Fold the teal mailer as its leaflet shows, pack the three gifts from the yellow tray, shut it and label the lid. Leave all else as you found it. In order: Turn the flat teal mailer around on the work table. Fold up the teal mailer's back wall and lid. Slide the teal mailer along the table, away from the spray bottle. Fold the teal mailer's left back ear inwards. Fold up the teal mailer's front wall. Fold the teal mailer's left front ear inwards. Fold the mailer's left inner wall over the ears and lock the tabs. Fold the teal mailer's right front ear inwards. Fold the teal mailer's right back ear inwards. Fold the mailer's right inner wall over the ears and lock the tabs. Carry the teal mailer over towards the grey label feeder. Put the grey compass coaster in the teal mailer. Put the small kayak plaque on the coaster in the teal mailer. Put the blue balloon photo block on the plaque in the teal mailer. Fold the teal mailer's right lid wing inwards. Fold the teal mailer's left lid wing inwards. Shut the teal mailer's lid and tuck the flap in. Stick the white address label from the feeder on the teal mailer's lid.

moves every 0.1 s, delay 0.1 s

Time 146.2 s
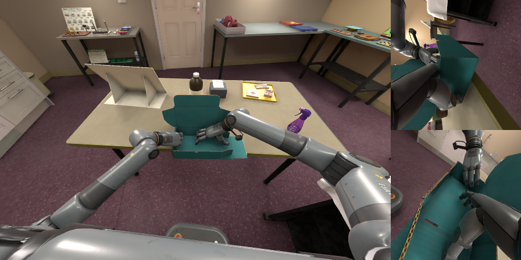C548 R523648354500600498401501512096t517464607i532630606m506622613r480631604e599583285 L475644356503573568400500505005t516466623i524444624m506444624r487444621e401612255 E506549

R496498495500504500500m500502499 L496499501499503500500
R497499497500502500500m500507496 L497500501499502500500
Rm500509495 Lt501493498m500502499
Rm500508495
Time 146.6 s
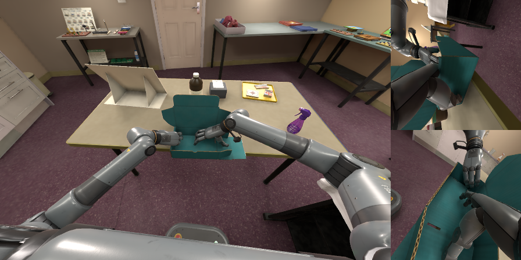C548 R522647352501600497401501516096t517463606i532630606m506623612r480631604e600583284 L473643357506574567400500509006t516466623i524444624m506444624r487444621e398609257 E506549

hold
hold
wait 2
R501500500
hold
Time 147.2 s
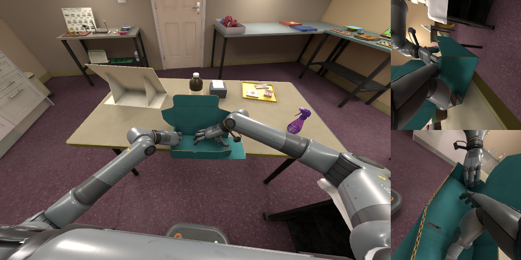C548 R522647352501600497401501516096t517463606i532630606m506631607r480631604e600583284 L473643357506574567400500509006t516466623i524444624m506444624r487444621e398609257 E506549

Lt500493498r500500501
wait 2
L501500499499499500500t500497499i500502499m500501499r500501499
L502500498t501500500i500501500m500501500r500500499
L502499498499499500500t500501500i500499500m500499500r500499499
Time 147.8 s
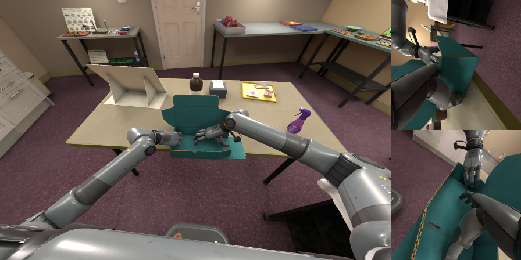C548 R522647352501600497401501516096t517463606i532630606m506631607r480631604e600583284 L474644357506575566400500508006t515466623i524444624m506444624r487444621e399609256 E506549

L501499499498498500500t500502500i500498500m500498500r500498500
L501499499498498500500t500502500i500497500m500497500r500497500e505504498
L501498499498498500500t500502500i500497500m500497500r500496500
L500493500492499501500t501508500i501490500m500489500r499492500
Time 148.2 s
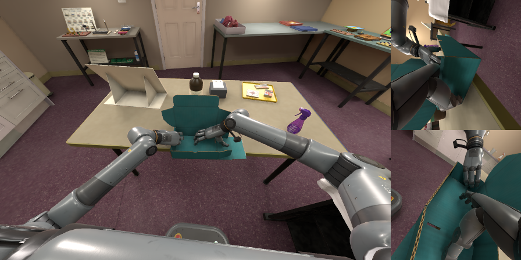C548 R522647352501600497401501516096t517463606i532630606m506631607r480631604e600583284 L474643356504576565400500506012t515469623i525441625m506442624r486442621e400610256 E506549

L500486502487500501500t501515499i501485499m500485500r499486500
L500484503484500500500t501522499i502481499r498482500
R501498500 L500483503484500500500t501526498i502475498m500482501r498480500
R501489500 L500478502485500501500t501518499i502476497m500484500r499484500
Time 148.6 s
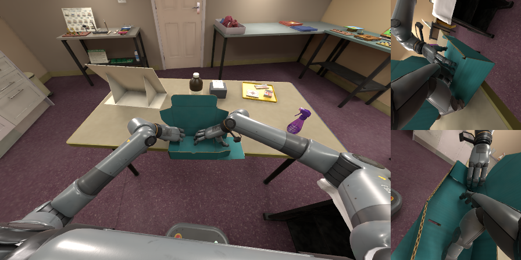C548 R522647352501600497401502516096t517463606i532630606m506631607r480631604e600583284 L474639356503586551400500505040t517483623i526425624m506428624r485429621e400608264 E506549

R500479500 L501475502486500501500t500505500i502484498m500488500r499490500
R499475500 L500473502486499500500t500496501i500500501
R499477499 L500474502487500500500t500494501i499508502r500498500
R500486500 L500484501492500500500i499509502
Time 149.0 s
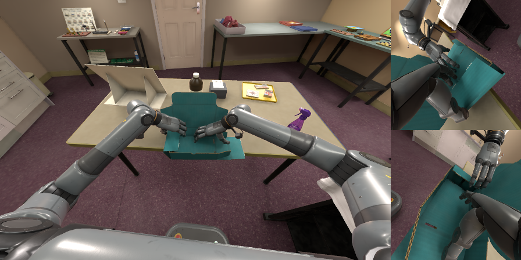C548 R522640352501600497401501516096t517463606i532630606m506631607r480631604e602580285 L474629357502595531400500504072t517497623i528404622m506413624r484413621e401603276 E506549

R500495500
Li500502501
hold
R501498499t500503502i500497503m500498503r500497503 L502500500499499500500
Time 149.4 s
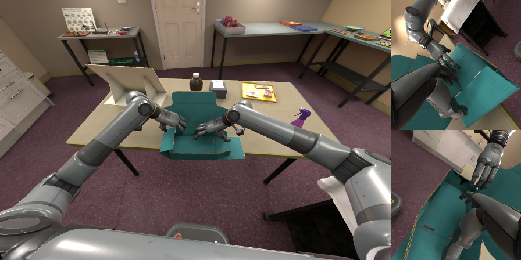C548 R522636352501600497401501516096t517463606i532630606m506631607r480631604e602578285 L474625357501597524400500504065t517494623i527413625m506413624r484413621e401601280 E506549

R508486493500500499500t500507506i499492507m500492507r501492507 L511500495494495500500
R515474485499500499500t500512510i499488510m500489510r501489510 L520500490490490499500
R520473477499499501500t500512508i499488509m500488509r501488509 L526500488488488499500
R521480471499498502500t500512507i499487508m500488508r501488508 L526502488487488499500e516509507
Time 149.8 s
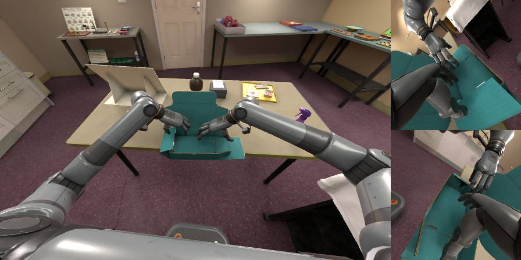C548 R526628347502600497401502516096t517471613i531621614m506623615r480622612e607575282 L480625354500599513400501494065t517494623i527413625m506413624r484413621e404601282 E506549

R521491467499498505500t500509505i499487508m500487508r501487508e526487470 L522512490488488498500
R520499465499497507500t500506503m500493505r500495503 L518524492490490499500
R519503463499497508500i500496503m500495503r500495503 L510535495494495499500
R519504463499497508500t500502500i500497501m500497501r500497501 L503540498
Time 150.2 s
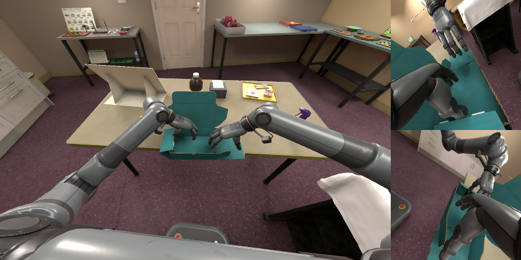C548 R535625332494600496401494512096t517482620i529608623m506610623r482610619e618570269 L489632349501600497402500478065t517494623i527413625m506413624r484413621e410605283 E506549

R519504463499497507500t500504502 L499535500
R519503463499496507500t500499499i500497501m500497501 L499526500
R520503463499496508500t500504501i500497501m500497501 L500520500
R519506466499497507500t500502501i500504499m500500501 L500517499
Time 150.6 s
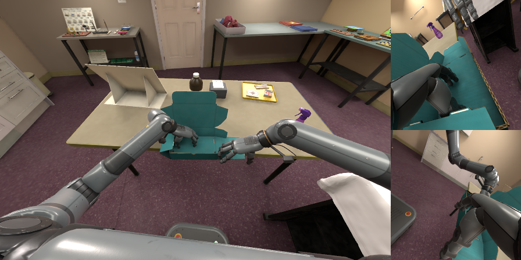C548 R543626316483598495402483507096t517484620i529602625m506607624r482607620e625565252 L489646349501600496402501478065t517494623i527413625m506413624r484413621e411609279 E506549

R512517479499499504500t500505502i500502500m500500499 L499515499
R504529495t500498500i501505498m500502499 Lt499499501m500498501
R500535503t500500501 Lt499498501
R499532503499499500500m500501500e497518505 Lm500497501
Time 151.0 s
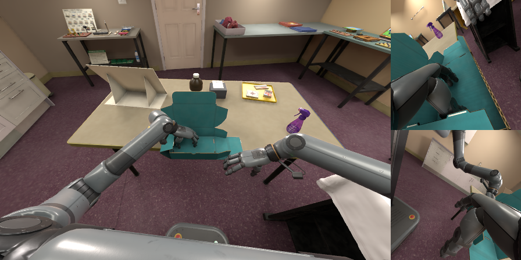C548 R547635308477597495403478506096t517486621i529604624m506607624r482607620e627563244 L490646350501600497402501478065t517496623i527413625m506415624r484413621e412609280 E506549

R500520502 Lt499497501i500499500
L498515499499500500500m500495502
hold
Lt499496500i500498500
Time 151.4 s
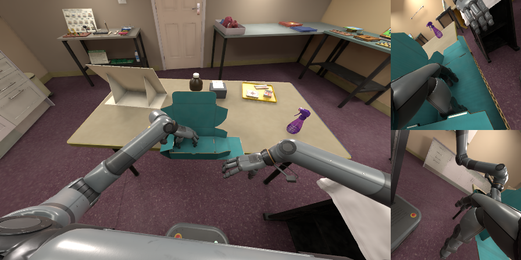C548 R547642308477597494403477505096t517486621i529606623m506608624r482607620e626568246 L490646350501600498403500478065t517495624i527414625m506415624r484413621e412609280 E506549

Lm500494502
hold
R499500503 Lt499495500m500493502
R499501504
Lm500492502
R500501503
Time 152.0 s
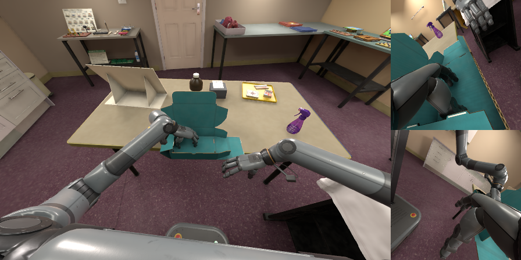C548 R547642309477597494403478505096t517486621i529606623m506608624r482607620e626568246 L490646350501600498403501478066t517495623i527412625m506415624r484413621e412609280 E506549

Li500501500m500492502
Lt499494500m500491502
hold
Re498513493
Re496525486 Lm500490502
R500501502e494529484 Lt499494501
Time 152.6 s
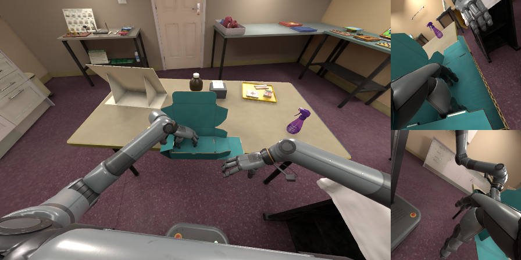C548 R547642309477597494403478505096t517486621i529606623m506608624r482607620e626571245 L490646350501600498403501478065t517495623i527413625m506414624r484413621e412609280 E506549

Re491531485
Re489532485 Lm500490502
Re486532486
Re490522490 Lt499494500m500489502
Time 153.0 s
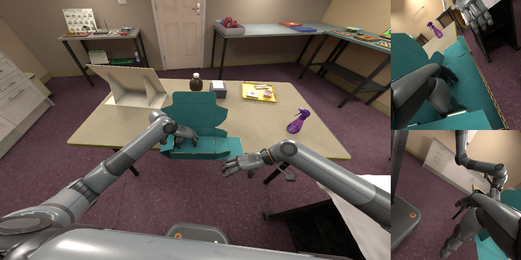C548 R547642309477597494403477505096t517486621i529606623m506608624r482607620e622584238 L490646350501600498403500477065t517494624i527413625m506414624r484413621e412609280 E506549

hold
hold
hold
R501479502t500496498i500504498m500504498r500504498 L500506503
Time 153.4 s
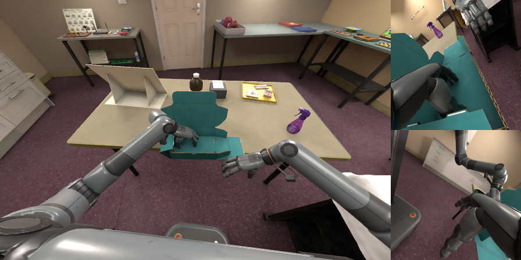C548 R547642309477597494403478505096t517486621i529606623m506608624r482607620e619590236 L490646350501600498403501477064t517494624i527413625m506413624r484413621e412609280 E506549

R500460505t500490495i501510495m500510495r499509495 L501497506498500500500m500489501
R497464517500501496500t500485493i502514492m500513492r499513492 L506488507t500498500
R494478531501501493500t500483488i502517487m500517487r499514490 L510478504t501503500m500498500
R492489541501501491500t500485489i501512491m500511491r498515489 L507466501t501505500m500507499
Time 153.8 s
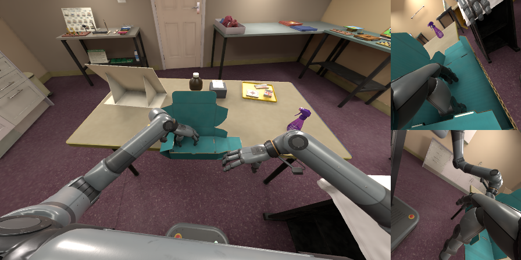C548 R546629311480598495402480506096t517478617i530615619m506616620r481615616e621586238 L491644351501600496403500477064t516489624i527413625m506403626r484413621e412608281 E506549

R490497547501502489500i501511491m500510492r499510492 L502458499m500509499
R489500551502502488500i501506495m500506495r499507494 L500454499
R490500547502502489500 L499457500
R495500529501501493500t500499499 L500474500m500502500
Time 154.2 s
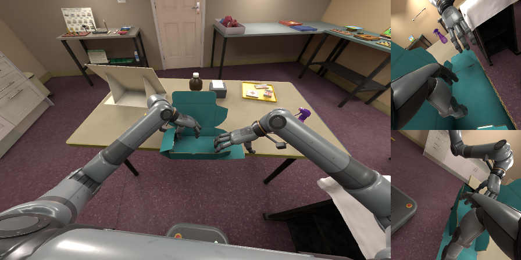C548 R543627332496600496400496508096t517464607i532629608m506629609r480629605e615587260 L492627351501600497403500477065t517493624i527413625m506411625r484413621e412604286 E506549

R499500509 L500492499m500501500
hold
hold
hold
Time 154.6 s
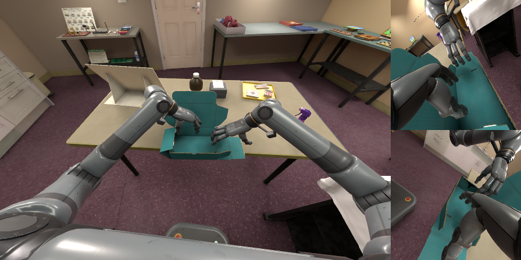C548 R542627339502600496400502508096t517463606i532630606m506631607r479631604e611587267 L492620351501600496403500477065t517494624i527413625m506412625r484413621e412602289 E506549

L500501501
R500501499
R500501498
hold
